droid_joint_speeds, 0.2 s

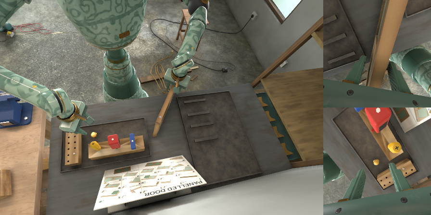R joints 54 69 -71 101 -127 81 -34, 416 -374 265, 11 11 -99, 67 -74 -1, 50. L joints 67 14 -87 72 99 -96 -153, 475 60 227, -1 -1 -100, -87 -49 2, 46. Torso joints 557. Base. Camera 743 -330 961, -27 34 -90, 62 78 11

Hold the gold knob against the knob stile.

[-0.50, -0.03, -0.08, -0.16, -0.02, -0.50, 0.49, 0.55, 0.00, 0.00, 0.00, 0.01, 0.00, 0.00, 0.01, 0.58, 0.000, 0.000, 0.000, 0.00]
